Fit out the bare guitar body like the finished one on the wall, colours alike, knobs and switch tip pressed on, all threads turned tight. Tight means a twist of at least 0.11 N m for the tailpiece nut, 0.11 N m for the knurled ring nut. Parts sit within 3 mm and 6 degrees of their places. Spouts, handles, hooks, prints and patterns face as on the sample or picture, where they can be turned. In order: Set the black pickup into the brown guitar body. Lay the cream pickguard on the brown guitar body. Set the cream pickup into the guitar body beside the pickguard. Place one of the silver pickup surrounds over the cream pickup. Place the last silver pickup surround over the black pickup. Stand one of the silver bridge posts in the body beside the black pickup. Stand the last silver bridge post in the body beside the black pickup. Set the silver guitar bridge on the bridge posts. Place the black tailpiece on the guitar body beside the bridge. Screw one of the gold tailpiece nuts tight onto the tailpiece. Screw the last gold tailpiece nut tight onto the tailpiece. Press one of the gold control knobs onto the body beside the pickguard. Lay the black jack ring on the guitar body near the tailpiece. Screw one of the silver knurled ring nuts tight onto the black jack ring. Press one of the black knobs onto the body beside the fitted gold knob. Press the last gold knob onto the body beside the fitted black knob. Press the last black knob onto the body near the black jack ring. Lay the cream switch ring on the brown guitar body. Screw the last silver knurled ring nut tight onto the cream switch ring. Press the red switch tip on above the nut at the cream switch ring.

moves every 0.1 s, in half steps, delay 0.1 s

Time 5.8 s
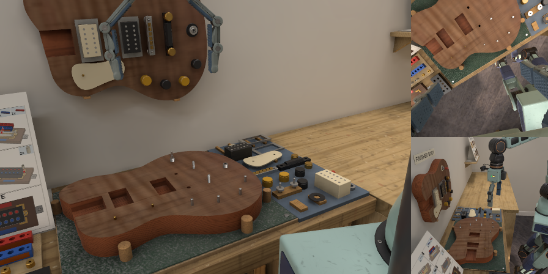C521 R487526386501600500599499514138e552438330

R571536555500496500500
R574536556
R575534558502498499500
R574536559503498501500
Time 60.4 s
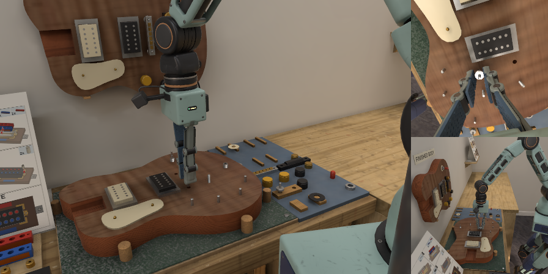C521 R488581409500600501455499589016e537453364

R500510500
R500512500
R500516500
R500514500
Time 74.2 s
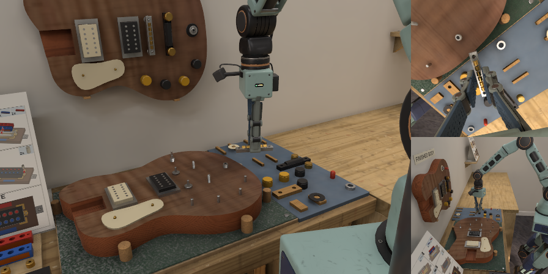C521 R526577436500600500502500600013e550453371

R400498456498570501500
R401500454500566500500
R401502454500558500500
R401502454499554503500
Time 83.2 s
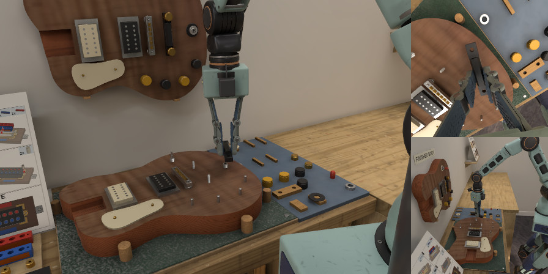C521 R508575426501600500600499509017e536452362

R434512467498444501500
R459514479499456503500e483506500
R484514491501476502500e489504502
R499510498500490500500
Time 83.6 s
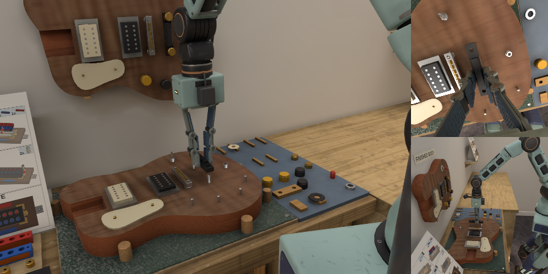C521 R496578420500600500590500543017e531453361

hold
hold
hold
R500502500
R498504501
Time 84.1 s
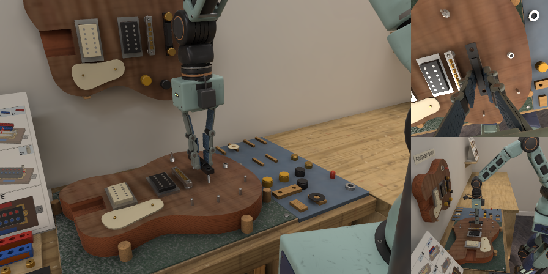C521 R496579420501600500589500545017e531454361

R500506500
R500508500
R500508500
R500510500
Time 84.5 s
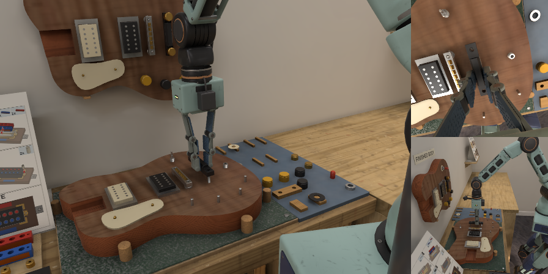C521 R496580420501600500589500545017e530454362

R500514500
R500520500
R500518500
R500514500
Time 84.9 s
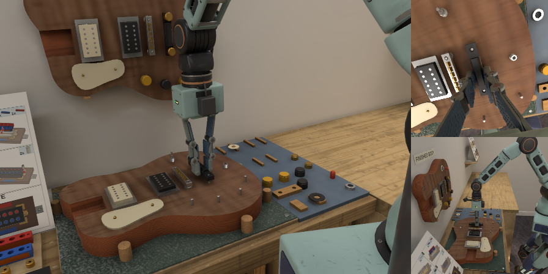C521 R496583420501600500589500545017e529455363

hold
hold
hold
R500500500501500502511
hold
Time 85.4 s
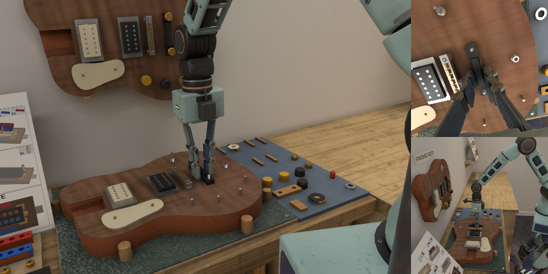C521 R496585420501600500589500545017e529456364

hold
hold
R500494500
R500482500
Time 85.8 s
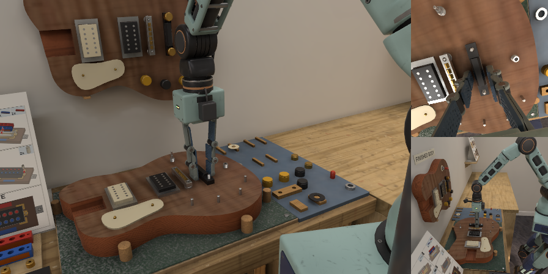C521 R496585420500600500589500545028e529456364

R508464504
R521446513499498498500
R542452527499496498500
R565474543
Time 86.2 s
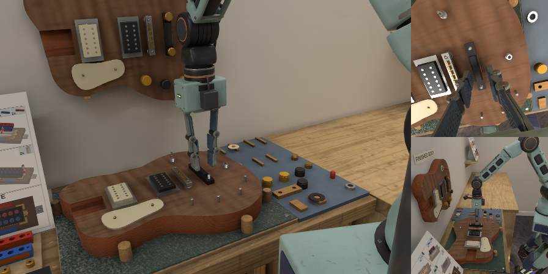C521 R498578422500600500589500545028e532453362

R582492553500496500500
R586498555500496500500
R586500555500496500500
R586502555500496500500
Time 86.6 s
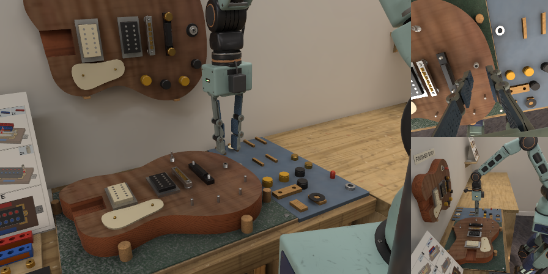C521 R514574432500600500588500548028e539453365

R583502555502496499500
R585500554502496499500
R583502555
R585508554500498500500
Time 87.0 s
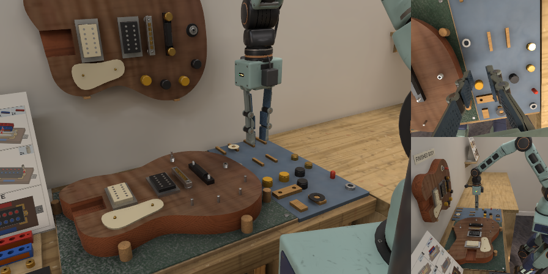C521 R533574444500600500586500551028e546455372

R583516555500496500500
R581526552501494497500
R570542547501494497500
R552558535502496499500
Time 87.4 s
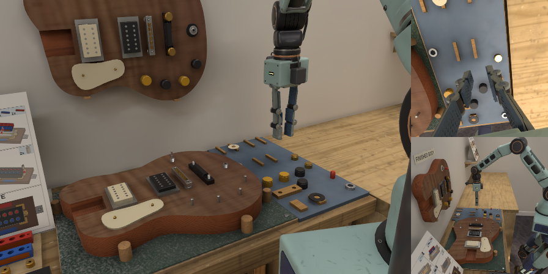C521 R551577456500600499585500553028e554461381

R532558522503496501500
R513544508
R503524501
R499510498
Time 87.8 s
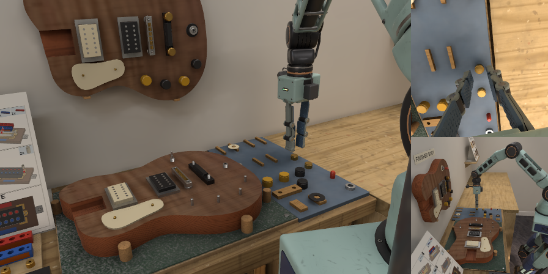C521 R559589461500600500583500556028e557469389

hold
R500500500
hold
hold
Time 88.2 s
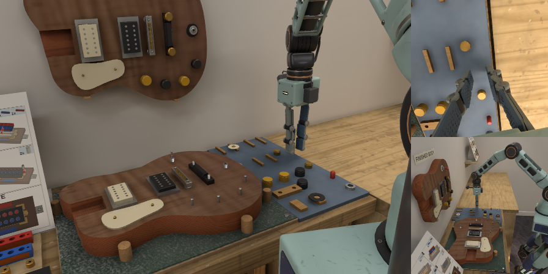C521 R559590461500600500583500556028e557469389

R500488500500500500540
R500474500500500500540
R500452500500500500540
R500432500500500500540
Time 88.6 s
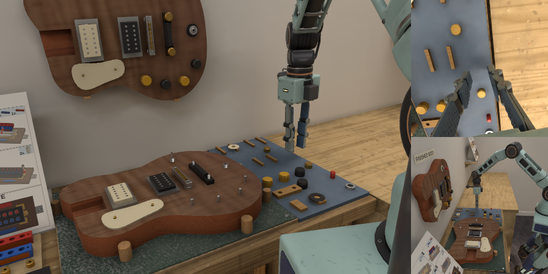C521 R559588461500600500583500556038e557468388

R500422500499500498529
R500426500e493478476
R500446500e495484482
R499468498498500501500e500492490
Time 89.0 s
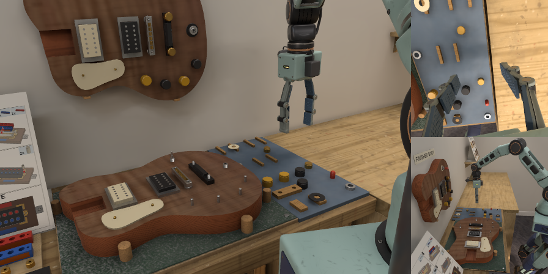C521 R559572461501600500583499556080e557462382

R500486500e501496497
hold
hold
hold
